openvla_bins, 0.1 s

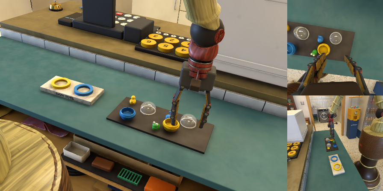R 135 72 803, -8 84 54, 97 18 -15, 69. Camera 568, 8 -83 -55

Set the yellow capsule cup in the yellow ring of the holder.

125 126 130 130 105 113 133
